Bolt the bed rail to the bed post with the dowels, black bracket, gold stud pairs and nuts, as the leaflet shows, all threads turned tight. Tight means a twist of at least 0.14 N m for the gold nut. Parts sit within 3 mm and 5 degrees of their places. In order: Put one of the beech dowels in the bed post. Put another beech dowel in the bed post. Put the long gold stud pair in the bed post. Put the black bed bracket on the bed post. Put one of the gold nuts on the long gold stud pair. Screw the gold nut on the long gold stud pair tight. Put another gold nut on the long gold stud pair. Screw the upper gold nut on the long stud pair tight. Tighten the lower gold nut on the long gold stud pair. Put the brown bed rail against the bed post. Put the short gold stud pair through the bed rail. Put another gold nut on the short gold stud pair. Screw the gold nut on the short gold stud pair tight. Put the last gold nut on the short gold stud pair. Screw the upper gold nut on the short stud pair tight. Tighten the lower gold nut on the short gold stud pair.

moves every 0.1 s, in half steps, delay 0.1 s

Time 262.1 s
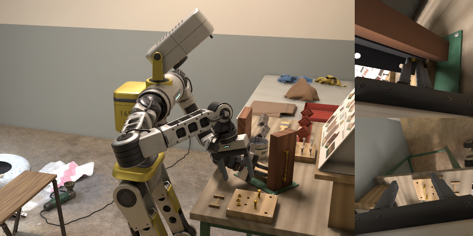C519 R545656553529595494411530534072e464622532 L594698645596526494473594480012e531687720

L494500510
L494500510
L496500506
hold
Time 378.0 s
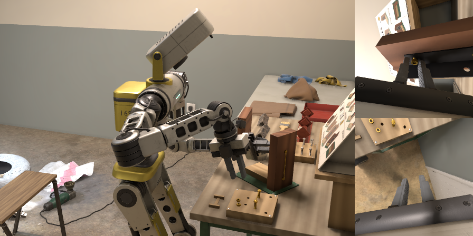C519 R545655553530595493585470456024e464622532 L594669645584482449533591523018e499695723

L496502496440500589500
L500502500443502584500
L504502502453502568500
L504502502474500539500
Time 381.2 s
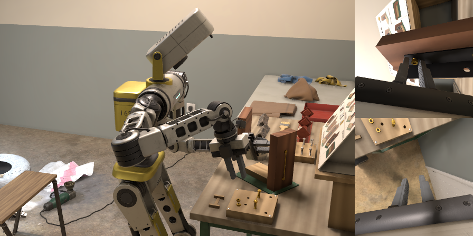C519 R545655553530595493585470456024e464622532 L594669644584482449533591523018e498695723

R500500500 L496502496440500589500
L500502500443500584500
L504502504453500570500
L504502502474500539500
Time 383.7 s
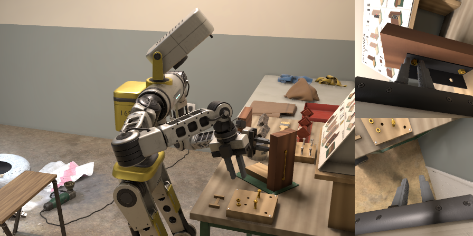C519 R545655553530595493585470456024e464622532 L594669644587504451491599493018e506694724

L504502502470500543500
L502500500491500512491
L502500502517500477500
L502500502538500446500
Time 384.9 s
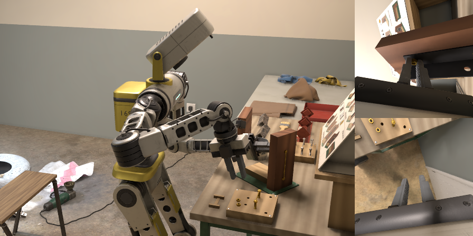C519 R545655553530595493585470456024e464622532 L594669644582479447540587528012e496695721

L496500498447500576500
L496500498438500587500
L498500500441500583500
L504500502451500570500
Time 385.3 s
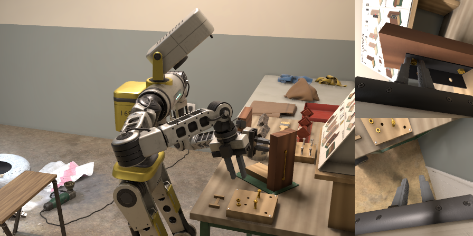C519 R545655553530595493585470456024e464622532 L594669644587505451491599493018e505694724

L504502502470502541500
L500502500491502512491
L500500500517500477500
L502498502538500446500
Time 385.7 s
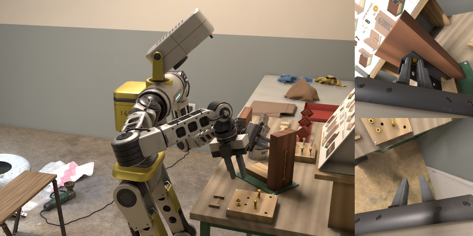C519 R545655553530595493585470456024e464622532 L594669644582521447460587471014e509694721

L502498502555500422500
L502498502562500411500
L502498502559500415490
L500498500549500430500
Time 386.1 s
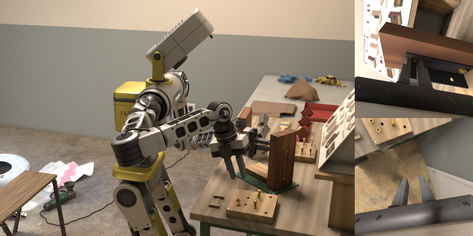C519 R545655553530595493585470456024e464622532 L594669644587495451509599506014e503694725

L500500500530498459500
L500500500510498490510
L498500500483500525505
L496500498462500554500
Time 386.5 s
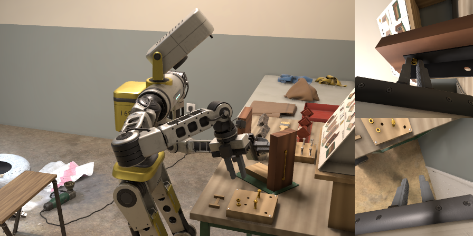C519 R545655553530595493585470456024e464622532 L594669644583479448540587529019e496695721

L496504496447500578500
L498502496440500589500
L500502498443500584500
L504502502451500570500
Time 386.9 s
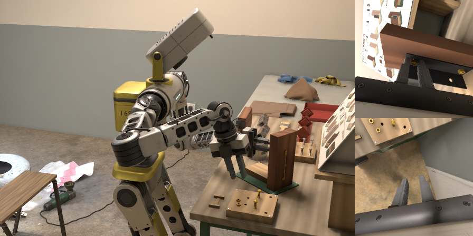C519 R545655553530595493585470456024e464622532 L594669644587504451491599493018e505694724

L504502502470500543500
L502502502493500512490
L502500502521500471500
L502500502544500440500
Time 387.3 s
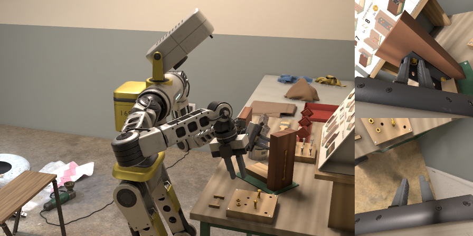C519 R545655553530595493585470456024e464622532 L594669644583521448460587471014e509694721

L500500500536502450500
L500500500515502479500
hold
hold
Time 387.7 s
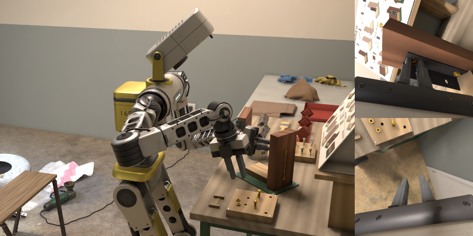C519 R545655553530595493585470456024e464622532 L594669644587506450488599492013e507694725

L502500502521500469500
L502498502541498438500
L502498502551498428500
L500498500549500434500e447506466
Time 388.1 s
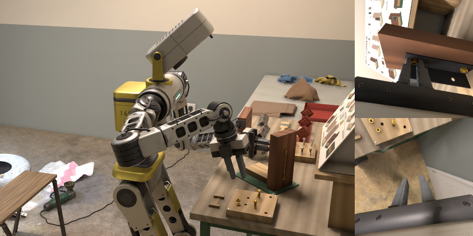C519 R545655553530595493585470456024e464622532 L594669644587494451511599507013e503694725

L500500500532500459500
L500500500508498490510
L498500500481498525505
L496500498460498556500
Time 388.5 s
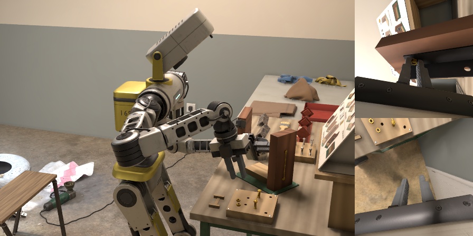C519 R545655553530595493585470456024e464622532 L594669644583479448540587528013e495695720

L498502498447500578500
L498502496440502589500
L500502498443502584500
L504504502453500570500
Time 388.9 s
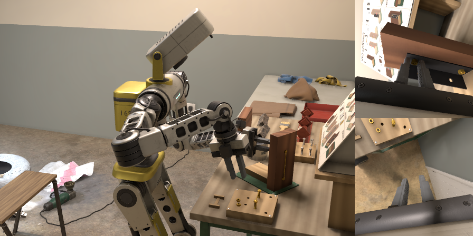C519 R545655553530595493585470456024e464622532 L594669644587505451490599492018e505694723

L504502502474500539500
L502502500494500508490
L500500502519500473500
L502500502540500444500
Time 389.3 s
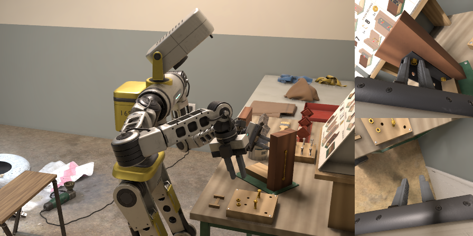C519 R545655553530595493585470456024e464622532 L594669644583521448460587472014e508694721

L502498502555500422500
L502498502562500411500
L502498502559500417500
L500498502547500432500
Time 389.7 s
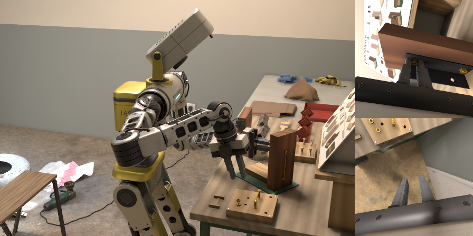C519 R545655553530595493585470456024e464622532 L594669644587494451511599507013e503694724

L500500502528500461500
L500500500508498492510
L498500500481498527505
L496500498460498556500
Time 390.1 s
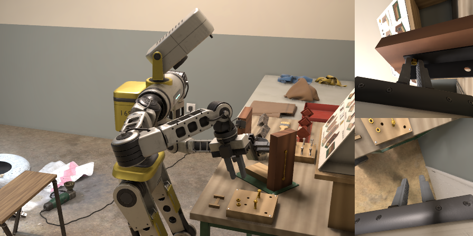C519 R545655553530595493585470456024e464622532 L594669644583479448540587528023e496695720

L496502498445500578500
L498502496440502589500
L500502498443502584500
L504502502453500570500
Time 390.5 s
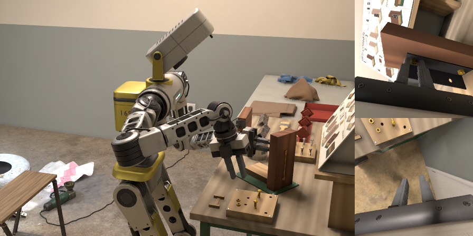C519 R545655553530595493585470456024e464622532 L594669644587505451490599492018e505694724

L504502502474500539500
L502502500494500508490
L502500502519500473500
L500500502540500444500
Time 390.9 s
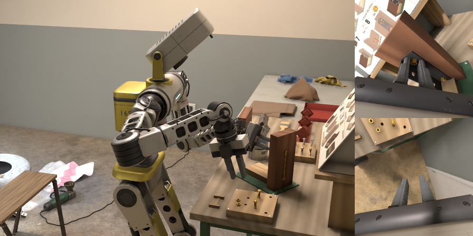C519 R545655553530595493585470456024e464622532 L594669644583521448461587472018e509694721

L500500502555500422500e469502519
L500498500560500411500
L498498498557502418500
L498498498547502432500
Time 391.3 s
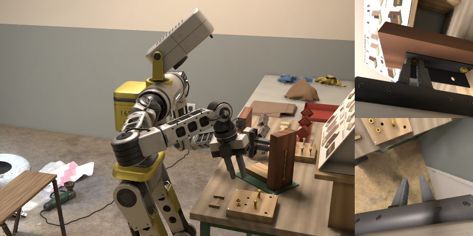C519 R545655553530595493585470456024e464622532 L595669645587494451511599507012e503694725

L498502498528500463500
L498502498508500494506
L496502496483500527500
L494502496460500556500
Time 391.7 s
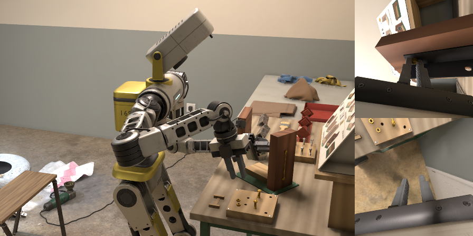C519 R545655553530595493585470456024e464622532 L594669644583479448540587528015e496695720

L496502498445500580500
L498500498440500591500
L502502498443500582500
L504502502453500568500
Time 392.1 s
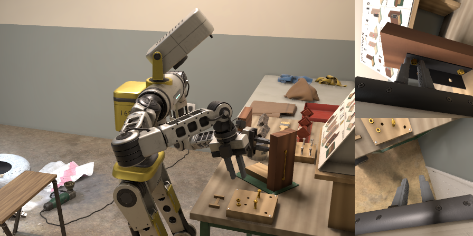C519 R545655553530595493585470456024e464622532 L594669644587505451489599492018e505694724

L504502502474502539500
L502500500494502508490
L502500502523500467500
L500498502543500438500
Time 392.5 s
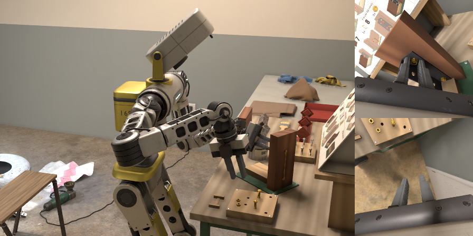C519 R545655553530595493585470456024e464622532 L594669644583521448460587472012e509694721

L500500500534500453500
L498500500513500481496
hold
hold
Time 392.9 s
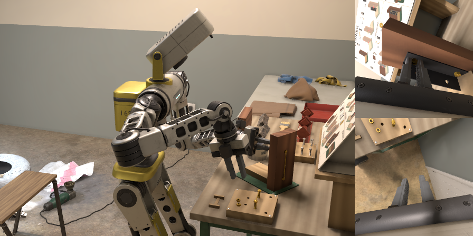C519 R545655553530595493585470456024e464622532 L594669644587506451489599492012e506694724

hold
hold
L500500500521500471500
L500498502542500440500
L500498502549500430500
